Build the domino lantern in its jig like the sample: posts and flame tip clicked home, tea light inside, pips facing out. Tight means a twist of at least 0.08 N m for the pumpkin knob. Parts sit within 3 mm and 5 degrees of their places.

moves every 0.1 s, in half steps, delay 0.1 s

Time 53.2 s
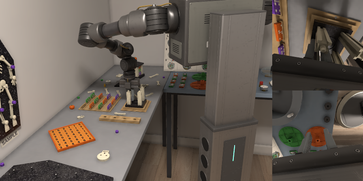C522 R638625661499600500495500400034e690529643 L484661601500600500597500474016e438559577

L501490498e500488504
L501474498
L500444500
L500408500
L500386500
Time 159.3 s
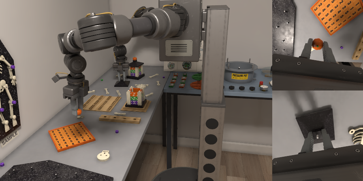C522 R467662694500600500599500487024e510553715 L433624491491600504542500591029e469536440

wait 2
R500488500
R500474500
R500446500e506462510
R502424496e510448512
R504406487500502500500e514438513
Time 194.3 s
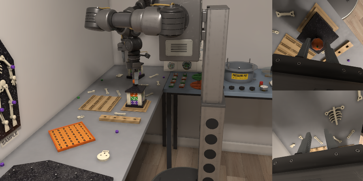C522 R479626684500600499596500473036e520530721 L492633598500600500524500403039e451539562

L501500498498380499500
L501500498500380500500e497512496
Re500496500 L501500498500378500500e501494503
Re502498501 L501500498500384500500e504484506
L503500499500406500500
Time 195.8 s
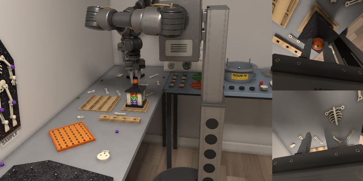C522 R479626684500600499596500473036e520530721 L493632598499600500598501520030e452538562

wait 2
L501500498500544500500
L501500498500590500500e501482503
L500500500500618500500
L500500500500618500500
L502500501500618500500
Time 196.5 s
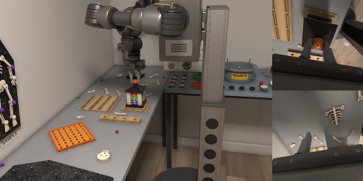C522 R479626684500600499596500473036e520530721 L492632598499600500593501462029e452536563

L502500501500620500500e507480508
L502500501500622500500
L503500499500620500500
L503500499500618500500
L503500499498620499500e507482508
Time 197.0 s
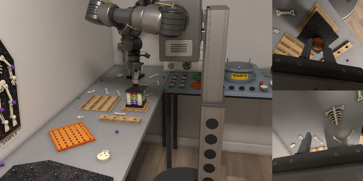C522 R479626684500600499596500473036e520530721 L492632598499600500516501401029e453532564

L503500499498618499500e498502499
L503500499500620500500
L503500499500620500500
L503500499500622500500
L503500499500620500500e495508496
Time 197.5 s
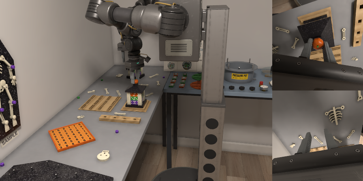C522 R479626684500600499596500473036e520530721 L492632599500600500424500435029e454530565

L503500499501620498500
L503500499499618497500
L503500499498618499500
L504500497500620500500e495508496
L504500497500620500500
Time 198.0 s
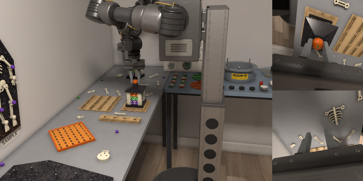C522 R479626684500600499596500473036e520530721 L493633599500600500402500520029e454530565

L502500496501620498500
L501500498498620499500
L502500496498618499500e498508499
L501500498500620500500
L501500498500618500500
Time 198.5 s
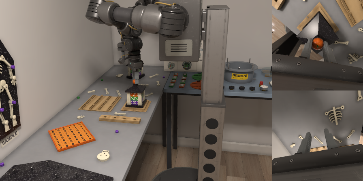C522 R479625684500600499596500473036e520530721 L493633598500600500476500597030e454530565

L501500498500614500500
L501500498500594500500
L501500498500568500510
L501500498500538500500
hold
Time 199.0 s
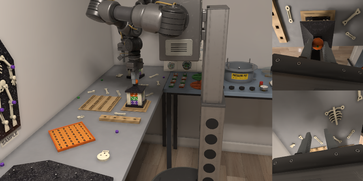C522 R479626684500600499596500473036e520529721 L493633598500600500553500585032e455528566

L500500500
L500500500500492500500
L500500500500454500500
L500500500500410500500
L499500502500384500500
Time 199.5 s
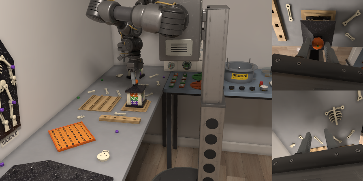C522 R479626684500600499596500473036e520529721 L493633598500600500538500592039e455529566

L499498502500378500500
L500500500500380500500
L502500501500378500500
L500500500500378500500
L500498500500380500500
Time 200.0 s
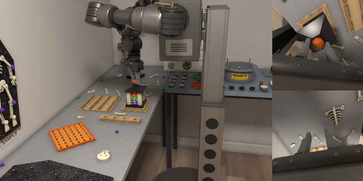C522 R479625684500600499596500473036e520529721 L493633598501600500440501580039e453534564

L500500500500378500500
L500500500500378500500
L498500499499378502500e497514496
L498500499499376502500
Re502500501 L500500500500376500500e501496503
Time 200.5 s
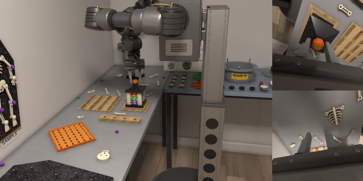C522 R479626684500600499596500473036e520529721 L493633598500600500401500490039e451539562

L500498500500378500500e501484503
L498498499500378500500
L501500498500378500500
L501502498500378500500e498508499
Re504506502 L499500497500382500500e505486509
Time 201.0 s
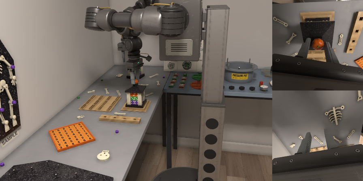C522 R479626684500600499596500473036e520529721 L493633598500600500459500409039e451539562

L498498499500404500500
L501500498500432500500
L500498500500462500500
hold
hold
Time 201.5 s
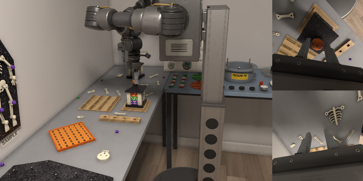C522 R479626684500600499596500473036e520530721 L493632598500600500519500402039e451538562

L500500500500502500486
hold
hold
L501500498500500500500
L501500498500506500500
L502500501500544500500
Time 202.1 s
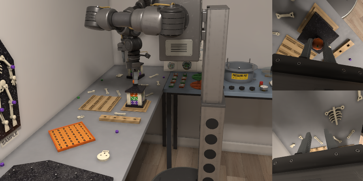C522 R479626684500600499596500473036e520530721 L492632598500600500520500402029e451538562

L502500501500586500500e505482507
L502500501500608500500
L502500501500614500500
L502500501500616500500
L502500501500618500500
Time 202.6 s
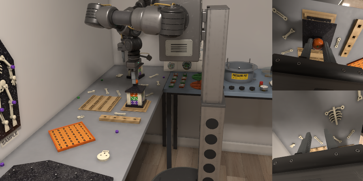C522 R479626684500600499596500473036e520530721 L492632598500600500456500410029e452535563

L503500499500616500500
L503500499500616500500e507480508
L503500499500616500500
L503500499500616500500
L503500499500614500500e498506499
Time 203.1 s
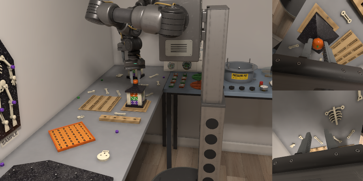C522 R479626684500600499596500473036e520530721 L492632598500600500401500489029e454531565

L503502499500616500500
L503502499501616498500
L503502499501616498500
L503502499500616500500e500508500
L503500499500612500500e495514496
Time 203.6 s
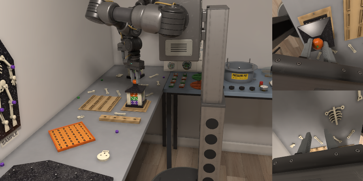C522 R479626684500600499596500473036e520530721 L493633598500600500429500570029e454530565

L503502499500592500500
L504502497498566499500
L504502497498538499500
hold
L502500496500504500494
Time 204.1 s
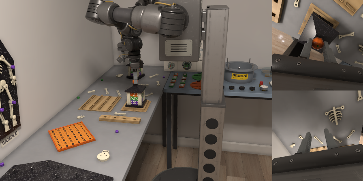C522 R479626685500600499596500473036e520530721 L493633599500600500498500600031e454531565

hold
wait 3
L502500496500500500520
hold
hold
hold
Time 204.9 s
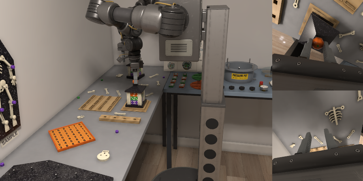C522 R479626684500600499596500473036e520530721 L493633598500600500500500600036e454531565

L498500499
hold
L498490499
L500470500
L503440499
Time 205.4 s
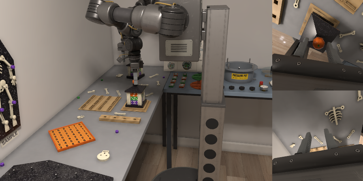C522 R479626684500600499596500473036e520530721 L493632598500600500500500600050e454530565

L510410498
L523408493500500500530
L539430488
L542460487
hold
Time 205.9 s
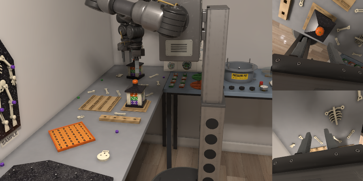C522 R479625684500600499596500473036e520530721 L497614597500600500500500600064e456516563

L508496497
hold
hold
hold
L500500500
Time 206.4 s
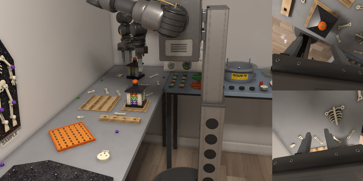C522 R479626684500600499596500473036e520530721 L500612596500600500500500600080e457514564

hold
hold
hold
hold
hold
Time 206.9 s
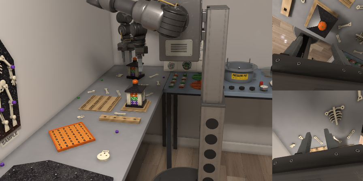C522 R479626684500600499596500473036e520530721 L500612596500600500500500600080e457514564

hold
hold
hold
hold
hold
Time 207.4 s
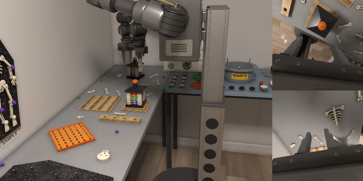C522 R479626684500600499596500473036e520530721 L500612596500600500500500600080e457514564

done
